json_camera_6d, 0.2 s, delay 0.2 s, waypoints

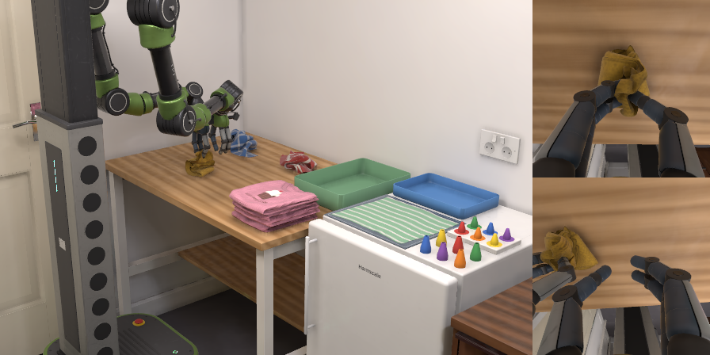R -175 -109 2836, 0 94 33, 62 26 -74, 27, tips 0 -23 146, 12 21 146, -12 21 147. L -254 -93 2950, -1 94 34, 54 29 -79, 0, tips 0 16 143, 12 0 146, -12 0 145. Base. Camera 956, 0 -94 -33
{"right": {"position": [-0.175, -0.109, 2.836], "rotation": [0.782, -0.204, 0.589, 0.623, 0.259, -0.738], "gripper": 0.027, "thumb": [0.000, -0.023, 0.146], "index": [0.012, 0.021, 0.146], "middle": [-0.012, 0.021, 0.147]}, "left": {"position": [-0.254, -0.093, 2.950], "rotation": [0.842, -0.178, 0.510, 0.540, 0.287, -0.791], "gripper": 0.000, "thumb": [0.000, 0.016, 0.143], "index": [0.012, 0.000, 0.146], "middle": [-0.012, 0.000, 0.145]}, "base": [0.000, 0.000, 0.000]}

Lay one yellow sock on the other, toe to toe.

{"right": {"position": [-0.175, -0.109, 2.836], "rotation": [0.779, -0.203, 0.593, 0.627, 0.252, -0.737], "gripper": 0.027, "thumb": [0.000, -0.023, 0.146], "index": [0.012, 0.021, 0.147], "middle": [-0.012, 0.022, 0.146]}, "left": {"position": [-0.241, -0.060, 2.943], "rotation": [0.842, -0.181, 0.509, 0.540, 0.281, -0.793], "gripper": 0.000, "thumb": [0.000, -0.011, 0.128], "index": [0.012, 0.025, 0.131], "middle": [-0.012, 0.020, 0.132]}, "base": [0.000, 0.000, -0.001]}
